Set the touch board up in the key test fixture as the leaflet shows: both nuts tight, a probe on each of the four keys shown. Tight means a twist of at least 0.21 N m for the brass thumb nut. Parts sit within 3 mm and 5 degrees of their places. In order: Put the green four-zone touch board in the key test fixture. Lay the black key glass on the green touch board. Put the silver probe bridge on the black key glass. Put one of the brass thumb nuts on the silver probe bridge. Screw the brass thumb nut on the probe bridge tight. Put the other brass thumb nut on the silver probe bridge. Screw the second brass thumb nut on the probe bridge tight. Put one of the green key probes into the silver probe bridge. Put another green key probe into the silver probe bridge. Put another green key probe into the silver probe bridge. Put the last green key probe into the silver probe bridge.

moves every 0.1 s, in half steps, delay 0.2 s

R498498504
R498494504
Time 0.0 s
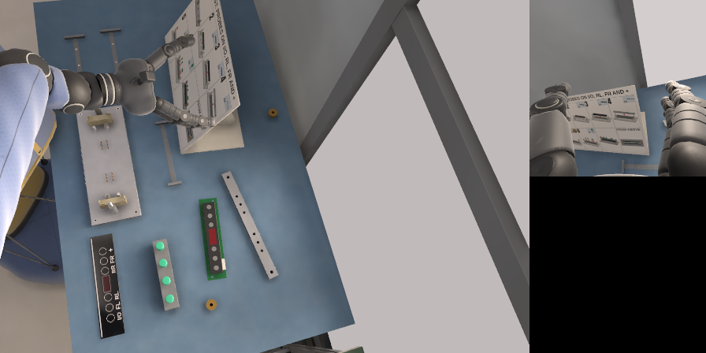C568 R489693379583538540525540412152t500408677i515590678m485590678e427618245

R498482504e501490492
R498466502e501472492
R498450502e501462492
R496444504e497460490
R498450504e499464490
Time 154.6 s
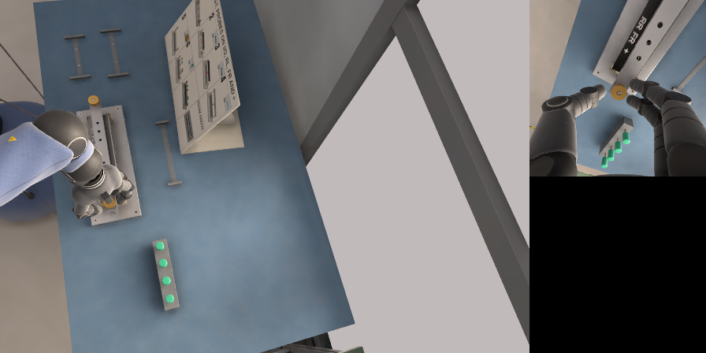C568 R439755328500600500561500579034t500470677i515527678m485526678e363644256

hold
hold
Ri500499500
R498496504500502500500t500505500i500494500m500496500
R498496502500504500500
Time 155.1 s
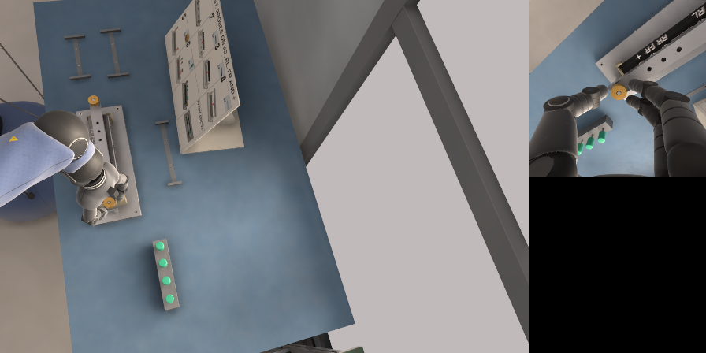C568 R439755327500600500541500591032t500472677i515526678m485526678e363644256

R498496502498506500500t500505500i500494500m500496500
R498496502498506500500t500505500i500494500m500496500
R498496504500508498500t500505500i500494500m500496500
R498498502500514498500t500499500i500494500m500496501e496500498
R498498502500530500500i500499499m500496500
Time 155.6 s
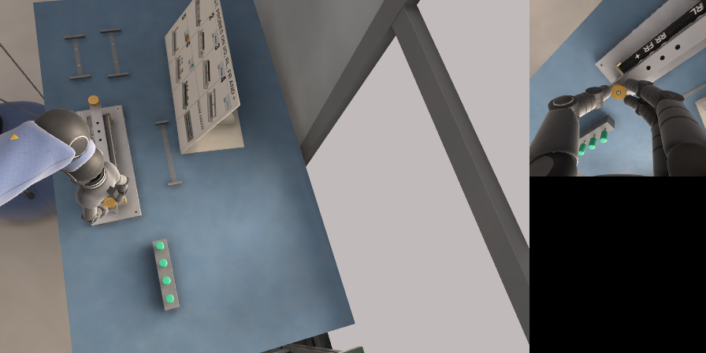C568 R439755327500600500546500589019t500478677i515518679m485521678e363644256

R498498504500546500500t500507498i500495498m500497499
R498498502500566500500t500517494i500488495m500490496
R496496502500582500500t500526489i500482493m500484493e498508496
R496496504500592500500t500527488i500481492m500483493
R498496504498592500500m500481492e500506498
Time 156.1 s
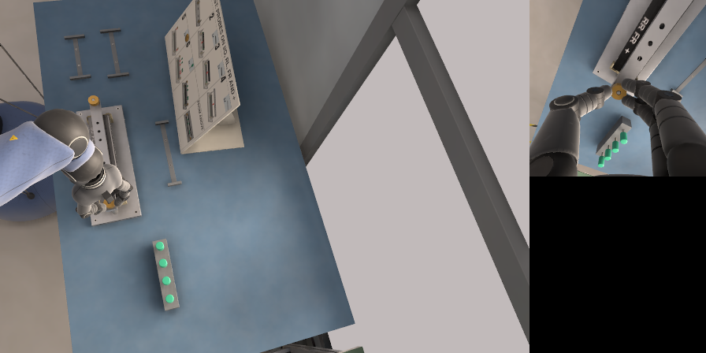C568 R438755328500600500582500557014t500480677i515514678m485518678e363645255

R500496502498584500500i500485493m500478491
R500496500500572498500i500488494m500476490
R500496498500554498500i500493497m500474490e493504495
R502498498500536500500t500524488i500501501m500474489
R502498498498518500500i500503502
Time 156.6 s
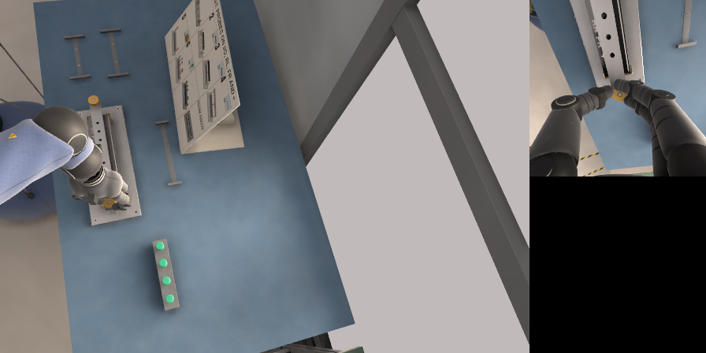C568 R438755329500600500600500492007t500482676i515501672m485522678e363646255

hold
hold
R502498496500502500500t500518492m500479492
Rt500506498i500501501m500493498
Rt500499500i500501500m500501500
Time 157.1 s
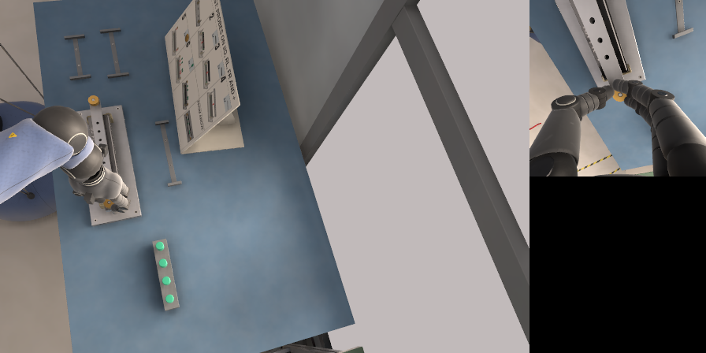C568 R438755329500600500599500485006t500483676i515501672m485522678e363646255

Rt500498500i500503500m500502500
Rt500498500i500505501m500503500
Rt500497499i500507501m500504500
Rt500492500i500524505m500507500
Rt500491500i500531507m500503500
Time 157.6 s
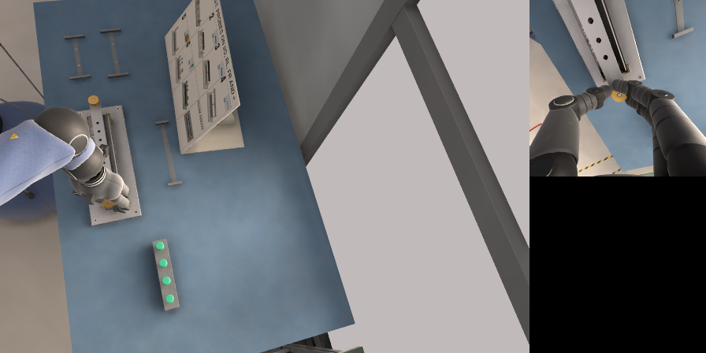C568 R438755329499600500599501484012t500478676i515500671m485526678e363646256

R500494496t500495501i500534509m500499500
Rt500499500i500538509
R500498500i500514503
R498486504t500501500i500497500
R496474504i500490499
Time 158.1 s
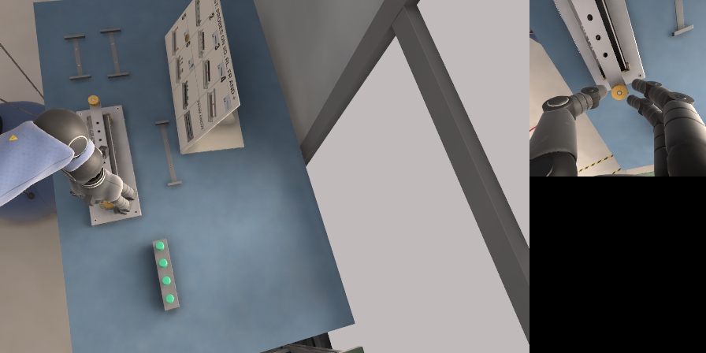C568 R439755328500600500599500484039t500471676i515537679m485527678e363646255

R498462504e490474503
R500454500500500498500e484460506
R509458493497496492500i500498500e482470502
R519466486493490487500
R530478477490482479500
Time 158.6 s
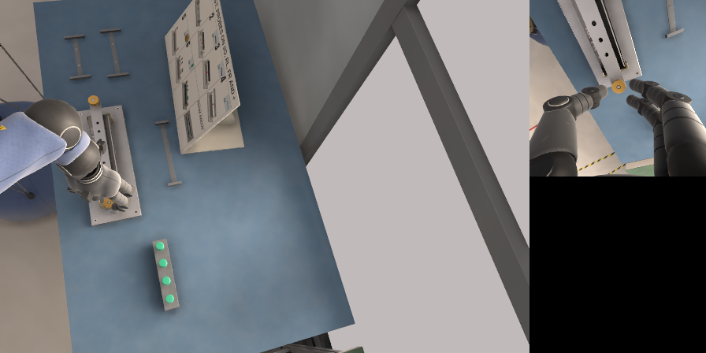C568 R439746327502600499599498485033t500472676i515528678m485527678e360639256

R538488472485474473500
R543496468481464470500
R549502463477456472500
R560508454479446486500e491518491
R569510449482442504500e510504503
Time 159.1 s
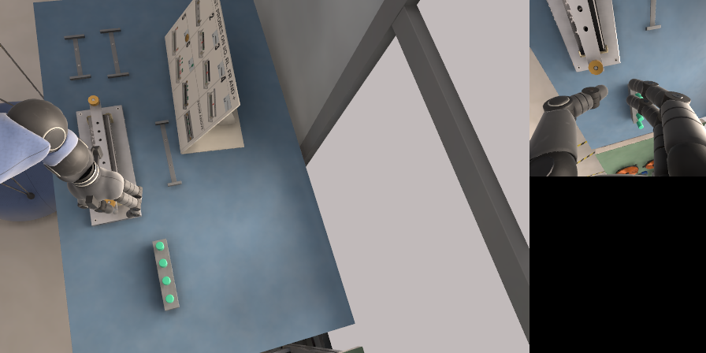C568 R451744319526596490596476514033t500472676i515527678m485527678e355641253

R568512453492446519500e532494517
R558512460501454530500
R547512465505464532500
R540512472507474529500
R530516479506484522500
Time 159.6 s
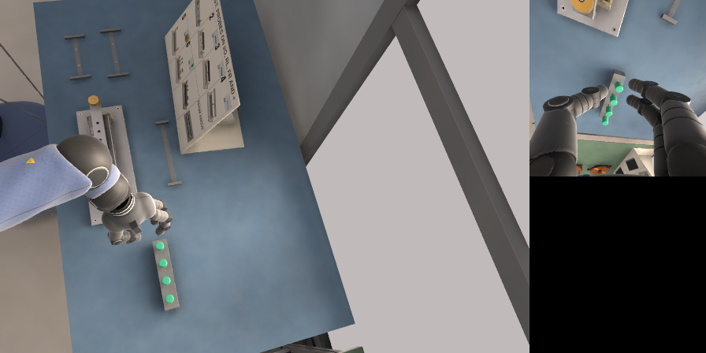C568 R467748307512599495583493556033t500472676i515527678m485527678e365639259

R521516484505492514500
R509514491
R504508498
hold
R498498502500500500500
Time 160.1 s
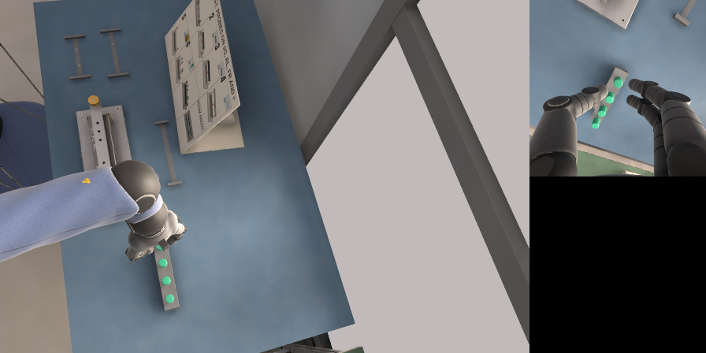C568 R472753302500600500578500562033t500472676i515527678m485527678e373640263

hold
hold
R494506503m500499500
R492518503t500504499i500497499m500496499
R492532501t500502500i500498500m500498500
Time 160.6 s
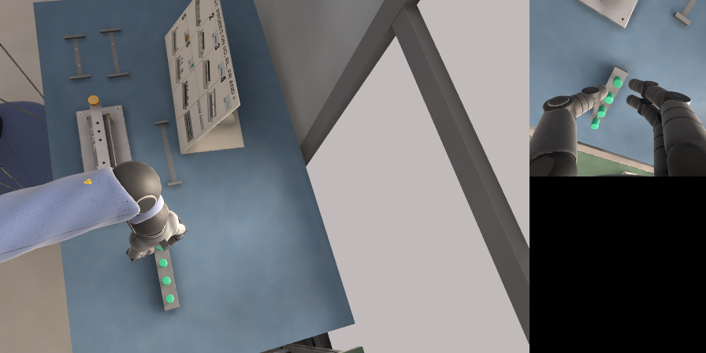C568 R472753303500600500578500562032t500472676i515527678m485526678e374640263

R494540501t500505499i500496499m500496499e510516501
R496538502t500500501i500499500m500501500e510516501
R498530502m500501500
R498518502
R498508502
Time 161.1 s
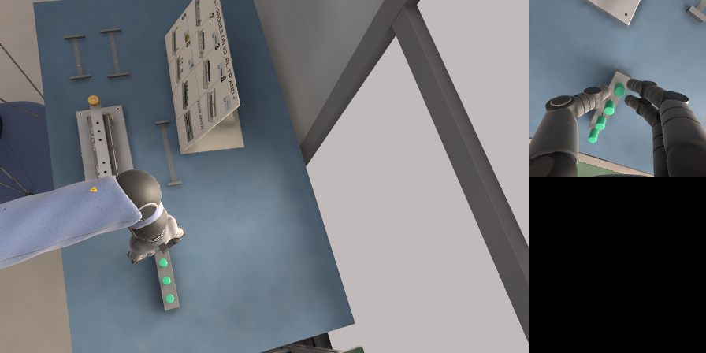C568 R471763302500600500578500562027t500474677i515524678m485524678e375644263

hold
hold
R498498502
hold
hold
hold
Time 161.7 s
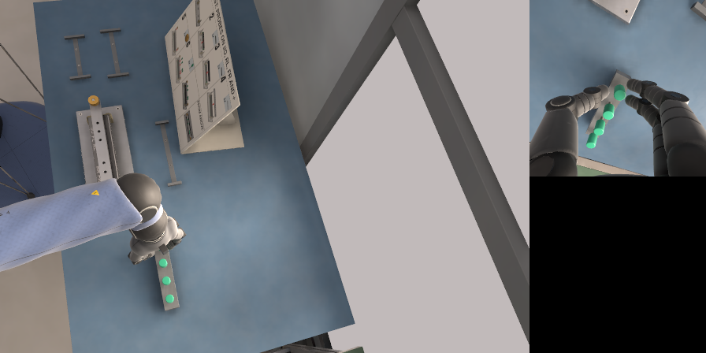C568 R471765302500600500578500562028t500474677i515524678m485524678e375645262

R498496502498500500500t500506499i500496500m500495500
hold
Rt500506500m500495500
Rt500504500i500496500m500495500
Rt500504500m500495500
Rt500505500i500496500m500495500
